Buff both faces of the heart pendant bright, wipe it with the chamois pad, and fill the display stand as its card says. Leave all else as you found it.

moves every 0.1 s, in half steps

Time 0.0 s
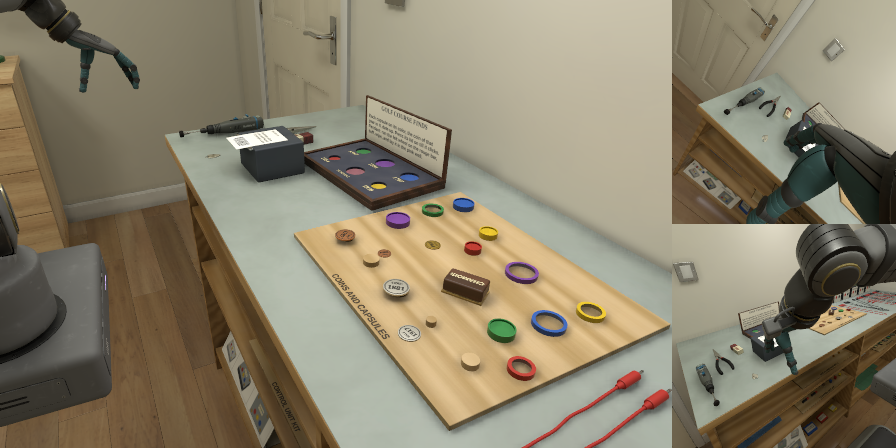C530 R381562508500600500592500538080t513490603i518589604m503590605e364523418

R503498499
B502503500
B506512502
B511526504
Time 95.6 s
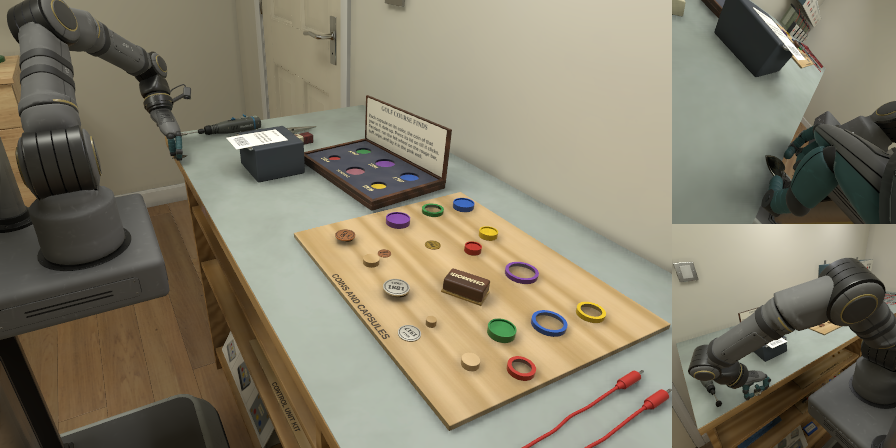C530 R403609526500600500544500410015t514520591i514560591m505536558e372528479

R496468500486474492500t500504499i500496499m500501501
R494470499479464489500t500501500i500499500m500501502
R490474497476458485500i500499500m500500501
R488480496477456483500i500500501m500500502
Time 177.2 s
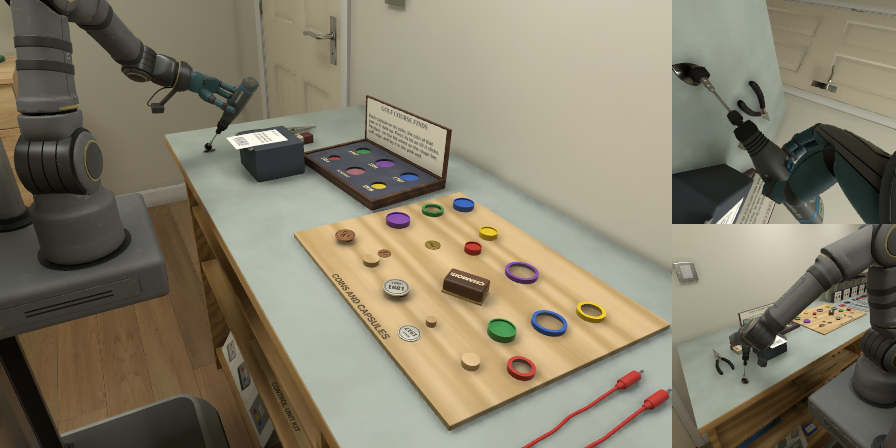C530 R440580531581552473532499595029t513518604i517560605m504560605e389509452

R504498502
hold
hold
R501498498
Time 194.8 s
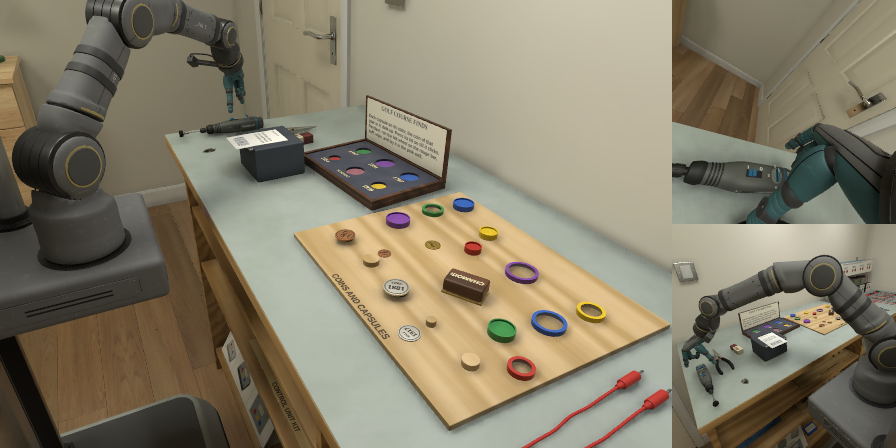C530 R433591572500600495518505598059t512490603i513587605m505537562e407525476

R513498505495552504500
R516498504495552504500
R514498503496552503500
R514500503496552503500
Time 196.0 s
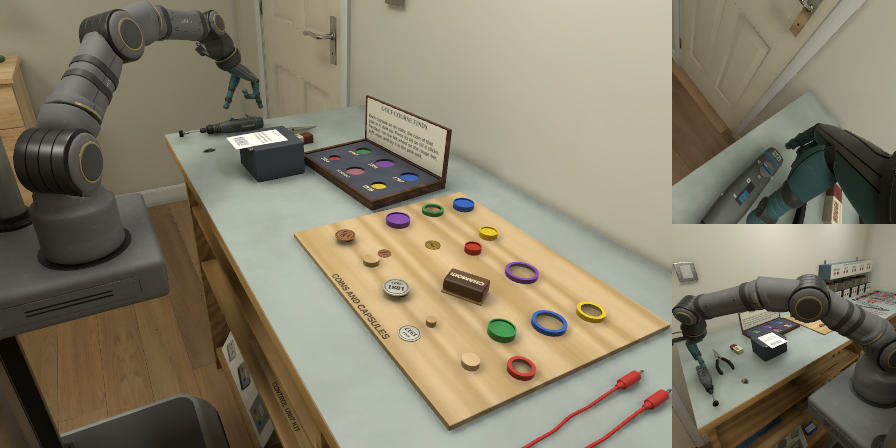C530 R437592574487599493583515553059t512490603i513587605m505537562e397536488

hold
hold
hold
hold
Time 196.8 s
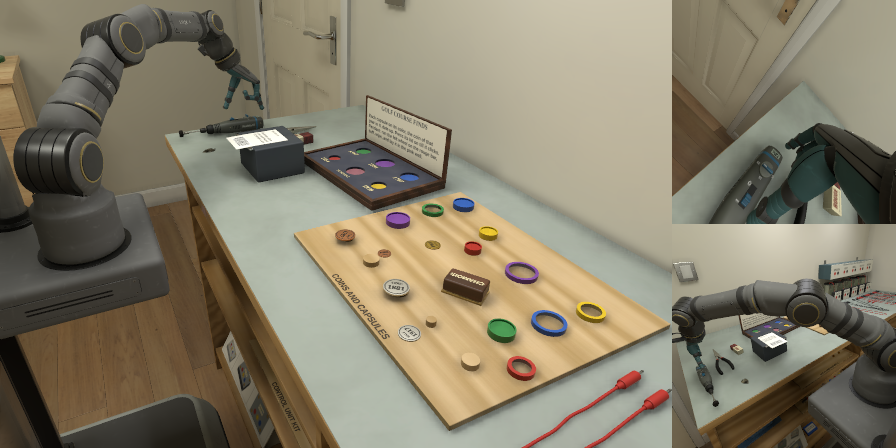C530 R437592574486599494589515543059t512490603i513587605m505537562e396538489

hold
R502520501499500502500
R500538504497502501500
R500546504
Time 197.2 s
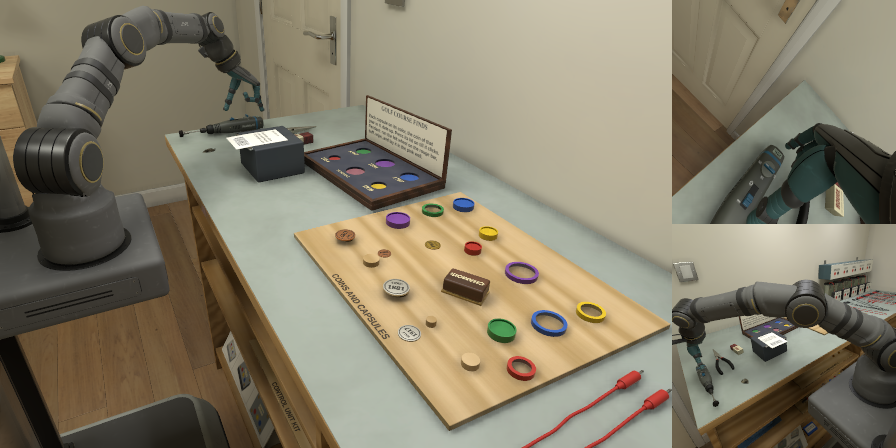C530 R437595574486599493589516543059t512490603i513587605m505537562e397539489

R501536503
R503522499
R501512498
hold
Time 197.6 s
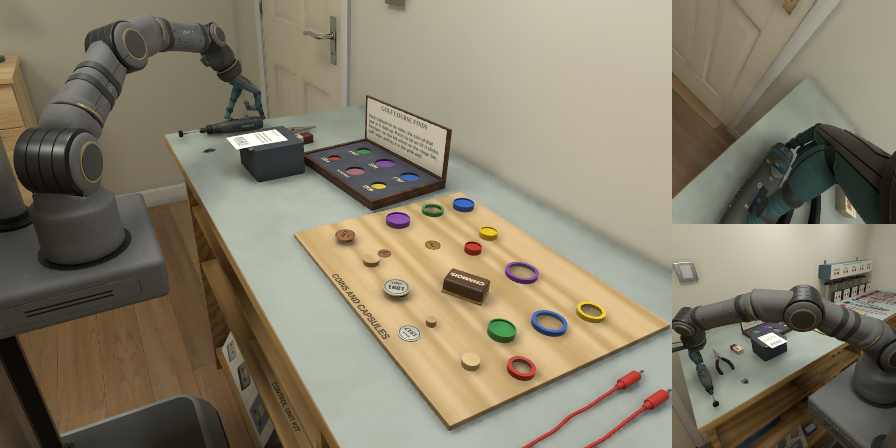C530 R437600575486599493589516542060t512490603i513588604m505537562e397541491

hold
R501500498i500502499
Rt500502501i501500500
Rt500505501
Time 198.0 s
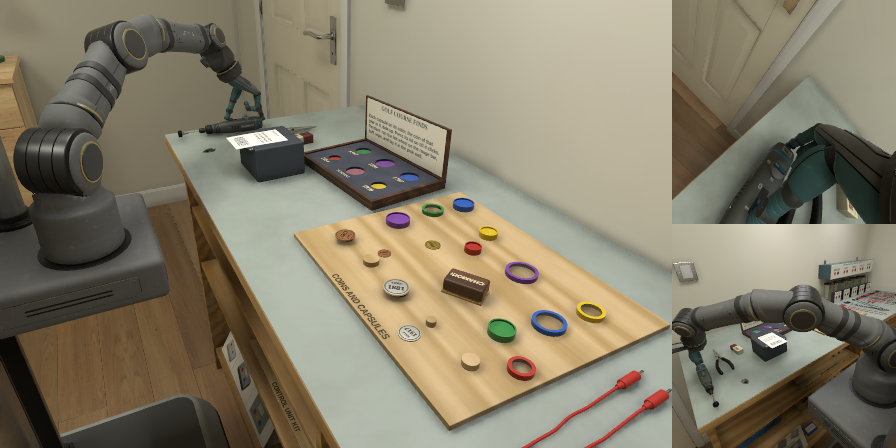C530 R437600575486599493589516542060t512489603i513587604m505537562e396541491

Rt500501500i500499500
Rt500505501i499495501m500500499
Rt500507502i499493502m500500497
Ri500495501
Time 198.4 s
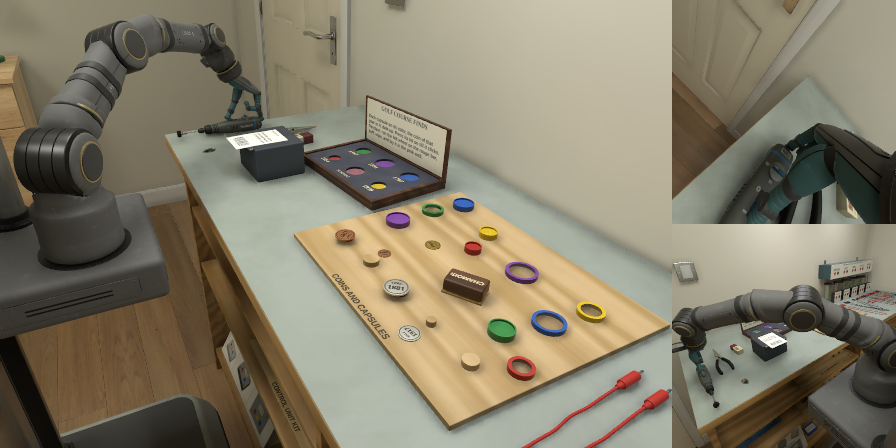C530 R437600575486599493589516542057t512490603i513584606m505537562e397541491

Rt500508503i500495501m500500497
Ri500496501m500500497
hold
Rm500500497
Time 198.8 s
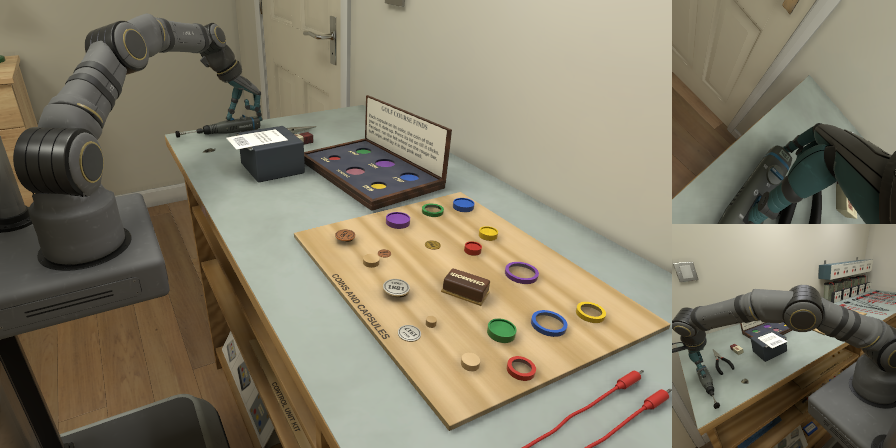C530 R437600575486599493589516542052t512493604i513580607m505537558e397541491

Rt500506501i500497500
Rm500500498
Rt500503501i500498500
R503498499t500500501i500500501m500500501
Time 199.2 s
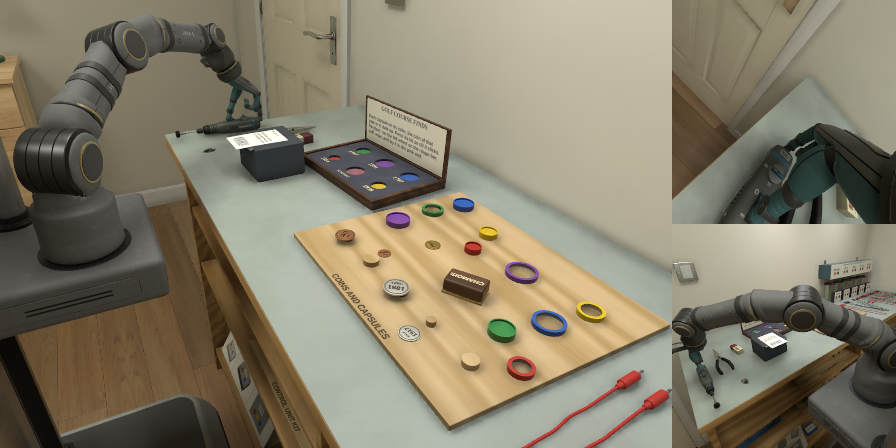C530 R437600575486599493589516542052t512493604i513580606m505537555e397541491

R503496499t500499500i500501500
Rt500499500i500501500
R501496498t500498499i500502499
R501494498i500503499
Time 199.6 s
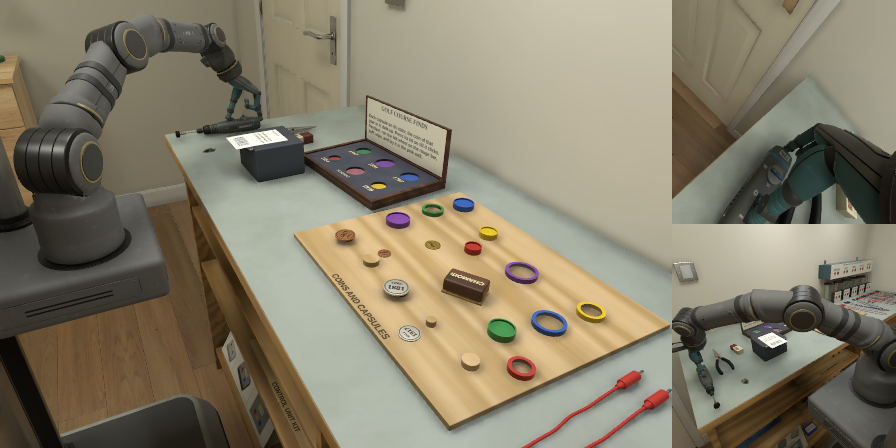C530 R437600575486599493589516542054t512492604i513581606m505537556e397541491

R501490498t500498499
R501482498i500503499
R501470498t500499500
R501458498
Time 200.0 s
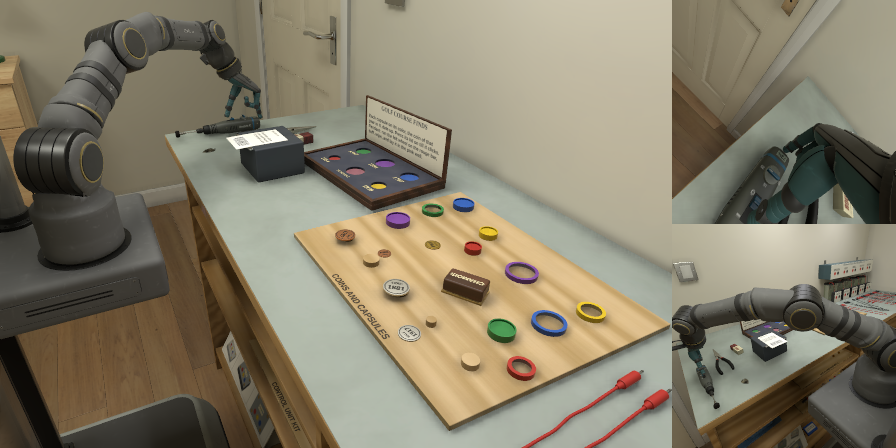C530 R437598575486599493589516542056t512490603i513580606m505537556e397540490

R501456498i500506498m500500503
Ri500508498m500500504
R501484498m500500504
Ri500506498m500500503
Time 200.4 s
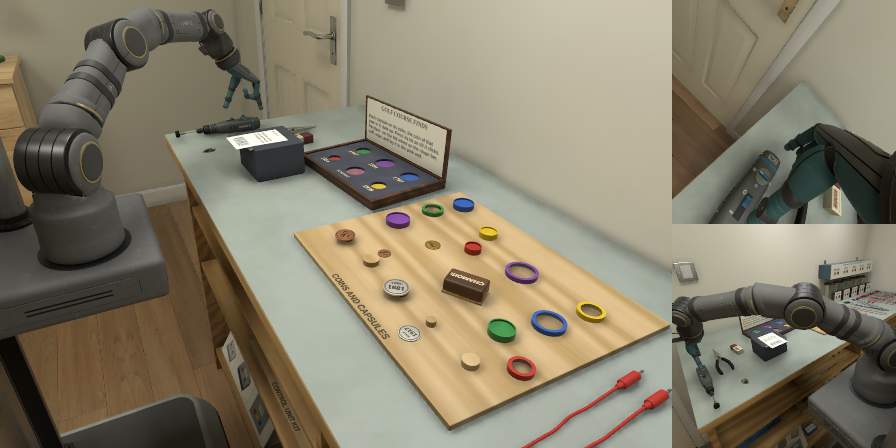C530 R437592575486599493589516542059t512489603i513585605m505537560e397540490

Rm500500502
Ri500502499
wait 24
Ri501504499m500500505
Ri503504499m499502519
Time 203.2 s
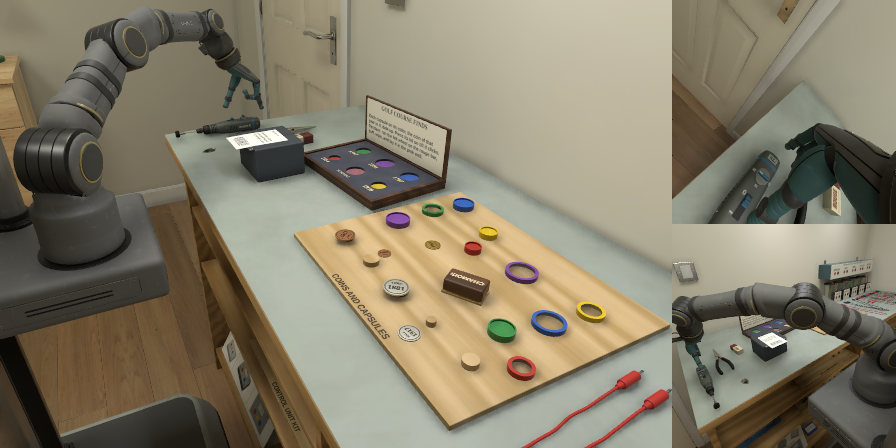C530 R437592575486599493589516542059t512489603i513587605m505536565e397540490

Ri504503499m498521537
Ri504502500m499549537
Rm499550523
Rm500529507
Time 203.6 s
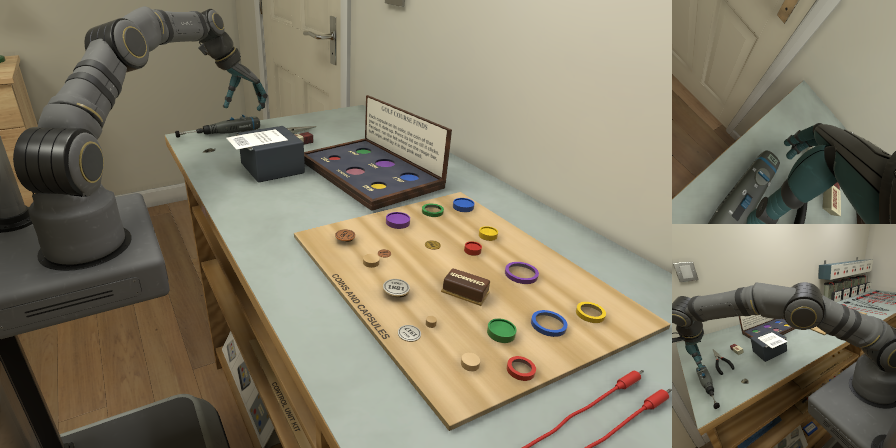C530 R437592575486599493589516542080t512489603i518589604m503581606e397540490

Rm500514499
hold
R505494491500498500500t501503501i500493501m500497500
R521474466501494498500t500508501i500488501m500489500
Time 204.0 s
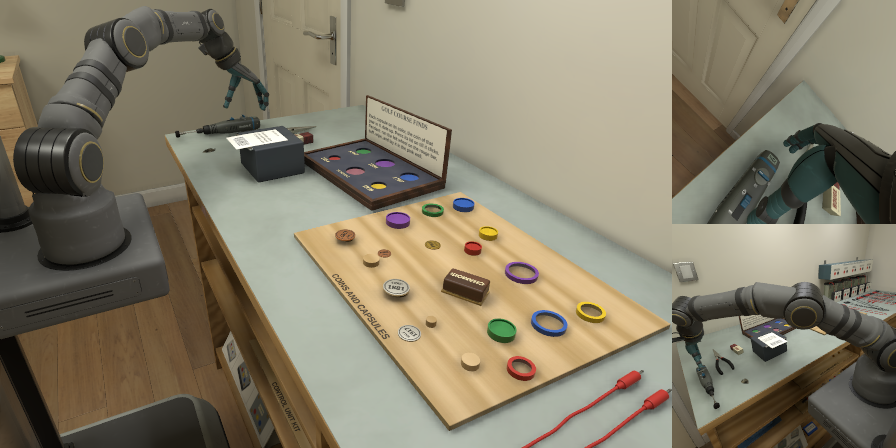C530 R438592575486599493589516542080t513491604i518585605m503585605e397539490

R542454434503490499500t500512501i500486501m500488500e492426448
R560448403504486497500t500514500i500488500m500488500
R570458383504486497500t500512500i500495500m500495500
R574470376502484496500t500505500i500495500m500495500
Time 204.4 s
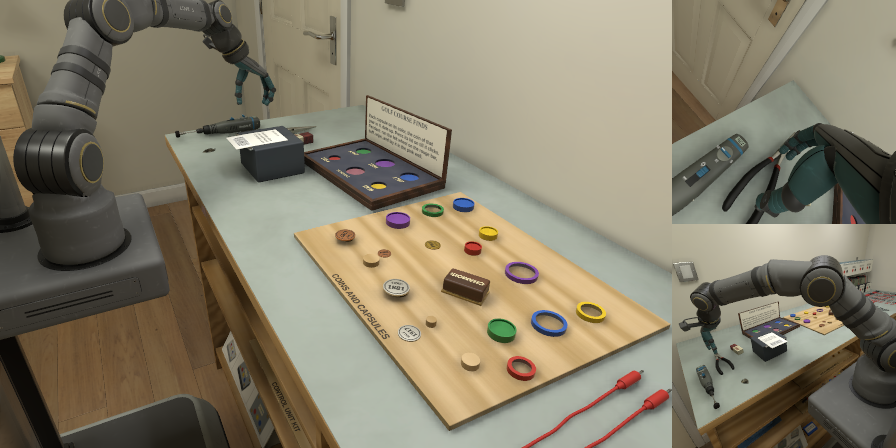C530 R445585563488599494587514548055t513505604i518572605m504573605e396526480

R578480374502486496500t500502500i500499500m500499500
R578484374502486496500t500505500i500496500m500498500
R579488372501488498500t500502500i500499500m500498500
R579490372501488498500t500503500i500497500
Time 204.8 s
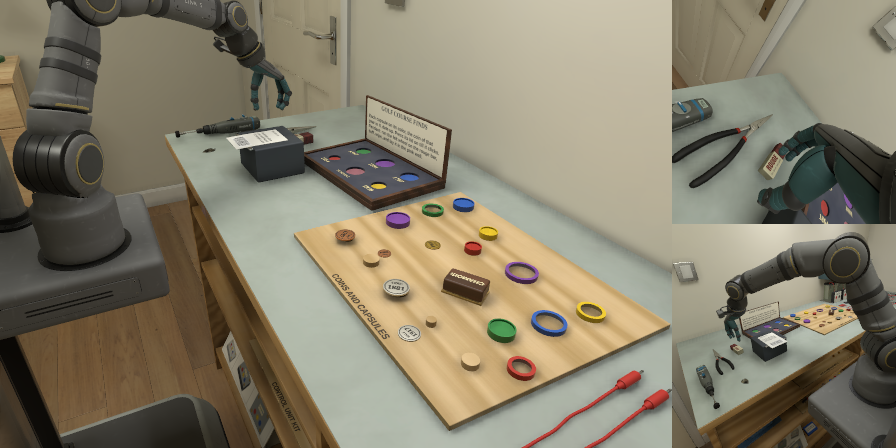C530 R459582541490599494582511556048t513509604i518569605m504571605e398516466

R579494372501488498500t500499500i501500500
R578496374502488496500t500499500i500501500
R578496374502490496500t500499500i500501500
R578498374501490498500
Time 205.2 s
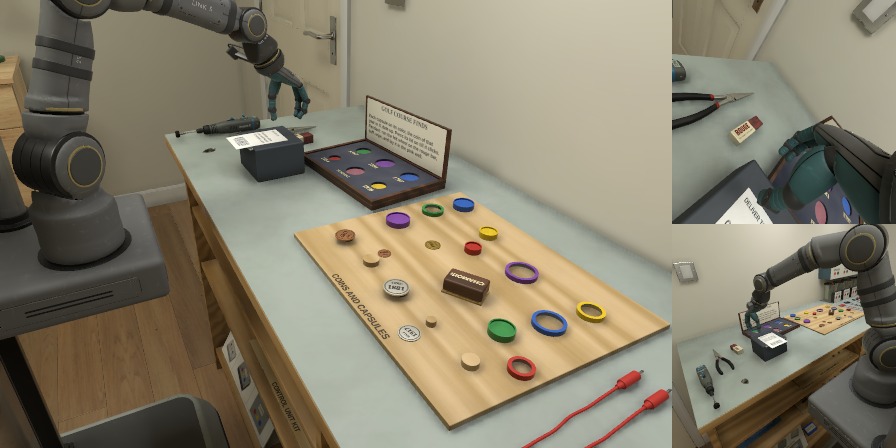C530 R471582521492600495579509561048t513509604i518570605m504570605e401511454

R579498375501490498500
R579500375501490498500
R579502375501488498500
R578504374502488496500
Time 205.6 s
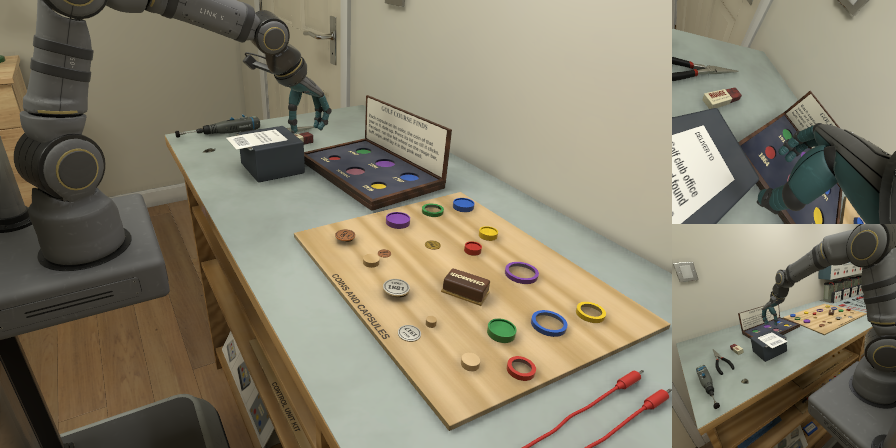C530 R484582501493600495575508565048t513509604i518570605m504570605e403510448

R578506374502488496500
R578506374502490496500
R579506375501490498500
R578510374501488498500
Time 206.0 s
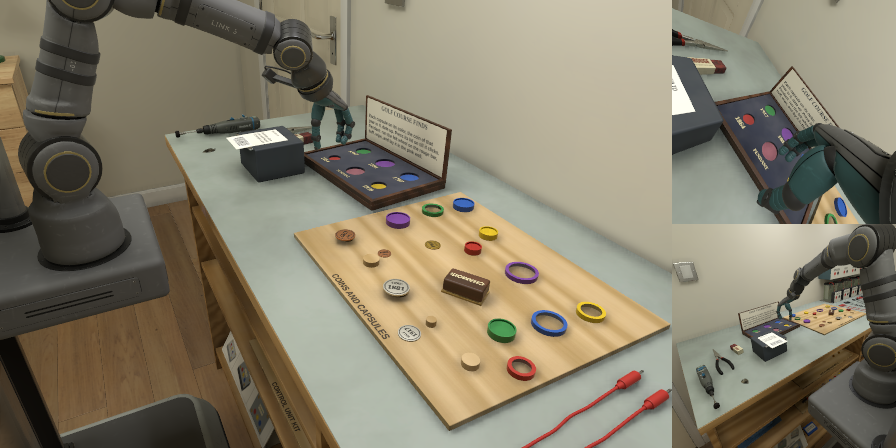C530 R496583481495600496572506569048t513509604i518570605m504570605e408511445

R579510375502488496500
R578514374502486496500
R578514374504486497500
R578518374504484497500e578542481
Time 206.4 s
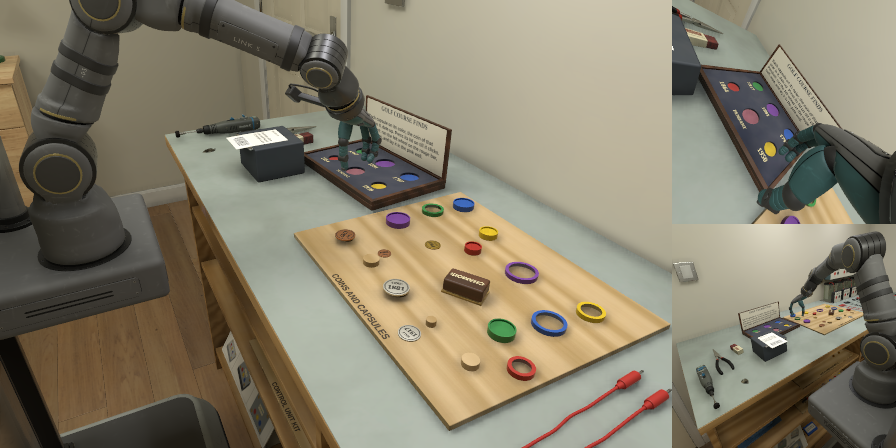C530 R508585461496600497566505575048t513509604i518570605m504570605e418514442

R577524375505484496500
R573536383503478495500
R563542396504476493500
R544534428503480495500
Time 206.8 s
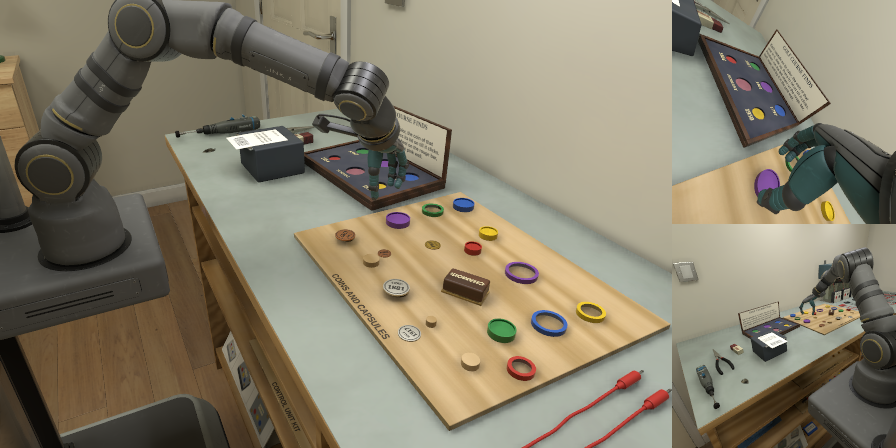C530 R520590443499600499557501582048t513509604i518570605m504570605e432523437

R524520461
hold
hold
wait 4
R499500502
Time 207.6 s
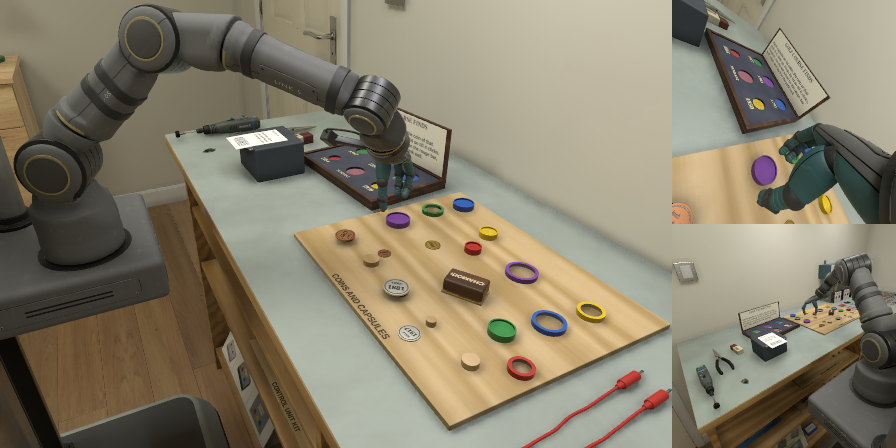C530 R521592440500600500555500584048t513509604i518570605m504570605e436527434

hold
hold
hold
hold
B500496500
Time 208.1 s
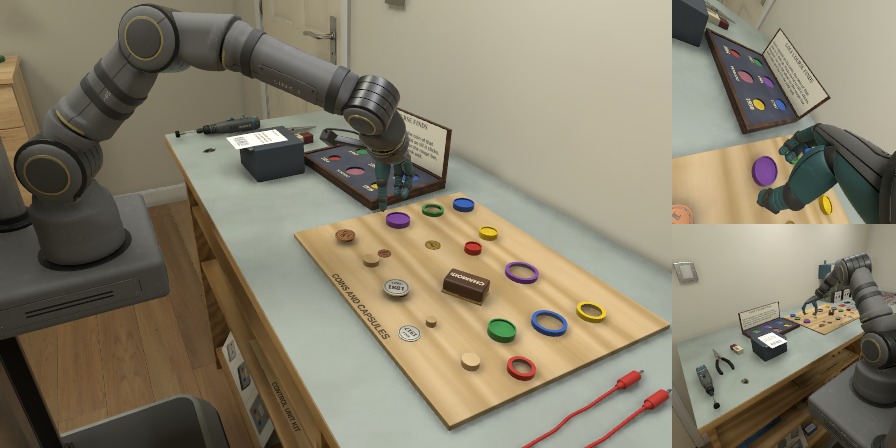C530 R521592440500600500555500584048t513509604i518570605m504570605e436527435

B500486500
B500471500
B501457500
B501445501
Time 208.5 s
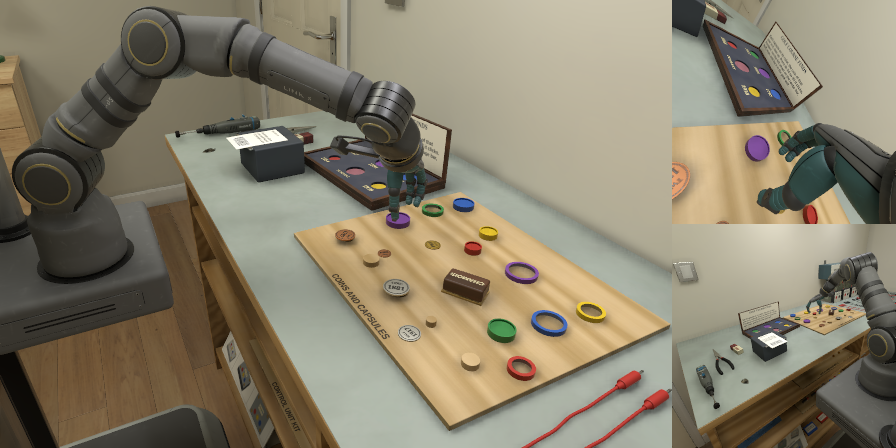C530 R525592432500600500555500584048t513509604i518570605m504570605e440527426

R501500498 B501438501
B501434501
B501435500
B501438500
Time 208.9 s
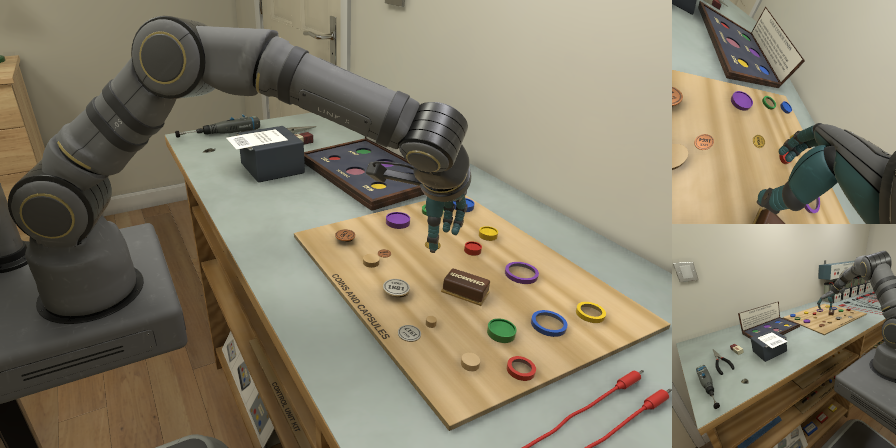C530 R538592406500600500554500584048t513509604i518570605m504570605e451527403

B500446501
B500457501
B500470500
B500485500
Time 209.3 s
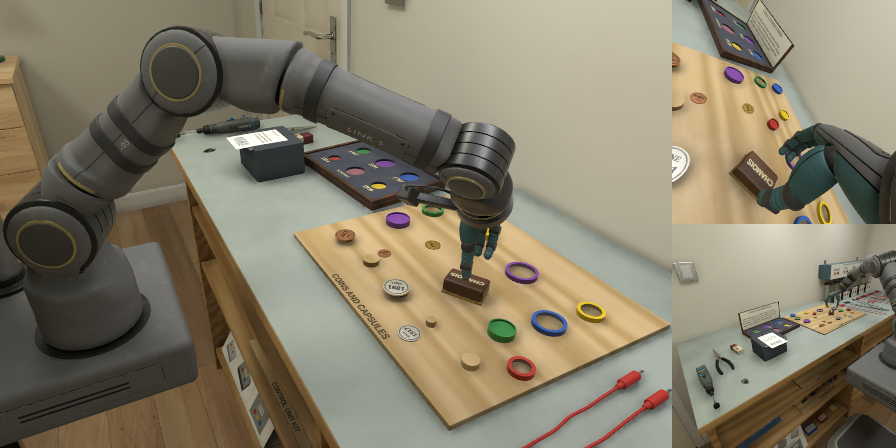C530 R546592391500600500554500584048t513509604i518570605m504570605e459527387

hold
hold
hold
hold
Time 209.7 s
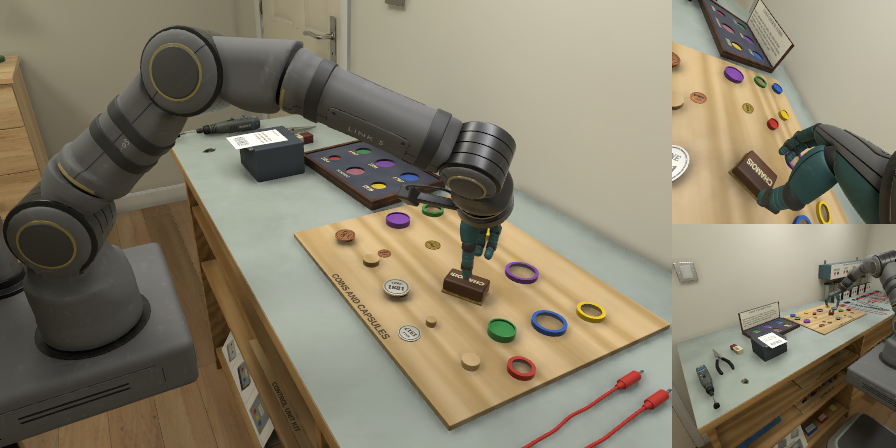C530 R545592392500600500554500584048t513509604i518570605m504570605e460527386

R496522503t500501500i500499500m500499500
R491542509500502500500t500504500i500498500
R491552509t500501500i500499500
R493548505
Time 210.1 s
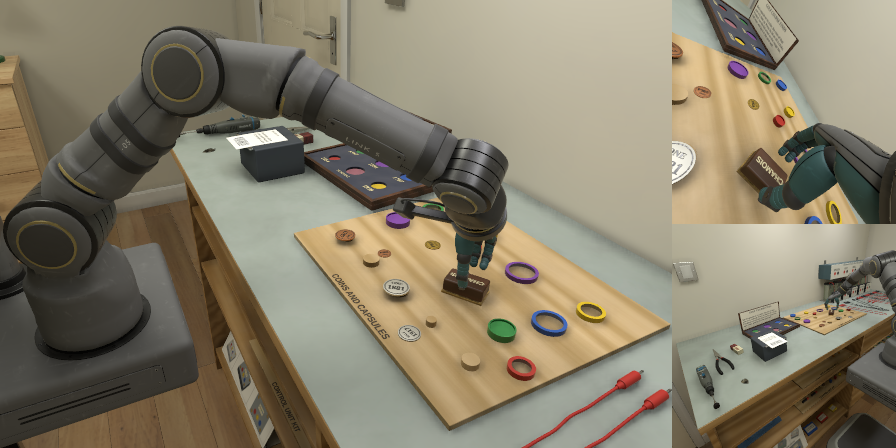C530 R544597393500600500555500584045t513511605i518568605m504569605e460527386

R496536503
R500526500
R500514500
hold
